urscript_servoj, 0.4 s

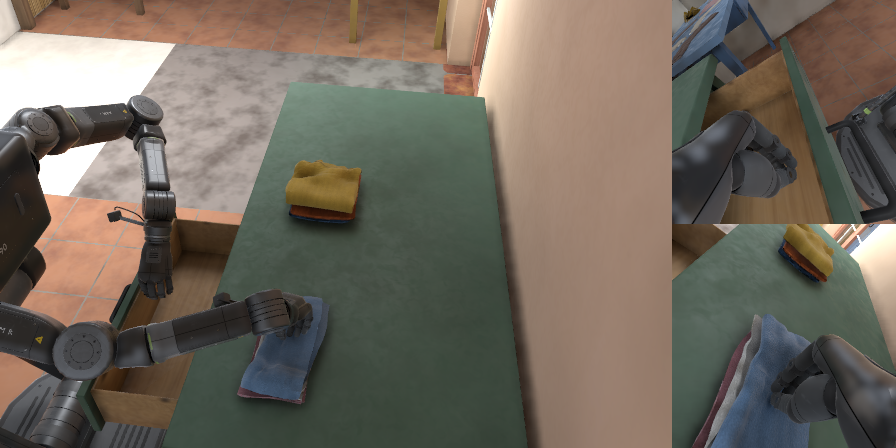R joints 76 4 -53 36 81 -74 -59, 632 -11 856, 0 -1 -100, 17 98 -1, 0, tips 15 39 125, 21 51 126, 4 50 126, -12 51 122, -28 53 110. L joints 47 62 -76 129 73 -47 -20, 268 131 760, -10 -2 -99, -17 98 0, 0, tips 15 -41 125, 21 -51 126, 4 -50 125, -12 -51 122, -28 -53 109. Torso joints 256. Base. Camera 814 -750 1878, -8 73 -68, 99 12 2
servoj([1.3243, 0.0650, -0.9203, 0.6305, 1.4162, -1.2895, -1.0243]) # right
rq_move(255) # right
set_thumb([0.015, 0.039, 0.125]) # right
set_index([0.021, 0.051, 0.126]) # right
set_middle([0.004, 0.050, 0.126]) # right
set_ring([-0.012, 0.051, 0.122]) # right
set_little([-0.028, 0.053, 0.110]) # right
servoj([0.8164, 1.0853, -1.3281, 2.2436, 1.2715, -0.8261, -0.3417]) # left
rq_move(255) # left
set_thumb([0.015, -0.041, 0.125]) # left
set_index([0.021, -0.051, 0.126]) # left
set_middle([0.004, -0.050, 0.125]) # left
set_ring([-0.012, -0.051, 0.122]) # left
set_little([-0.028, -0.053, 0.109]) # left
set_torso([0.256])
set_base([0.000, 0.000, 0.0000])

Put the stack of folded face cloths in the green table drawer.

servoj([1.3154, 0.0646, -0.9198, 0.6276, 1.4141, -1.2818, -1.0324]) # right
set_thumb([0.019, 0.069, 0.110]) # right
set_index([0.020, 0.036, 0.119]) # right
set_middle([0.005, 0.043, 0.121]) # right
set_little([-0.028, 0.054, 0.110]) # right
servoj([0.7929, 1.0788, -1.3454, 2.2220, 1.2457, -0.7984, -0.3555]) # left
set_thumb([0.017, -0.058, 0.117]) # left
set_index([0.020, -0.041, 0.122]) # left
set_middle([0.005, -0.045, 0.123]) # left
set_little([-0.028, -0.054, 0.109]) # left
set_base([0.000, 0.000, -0.0002])
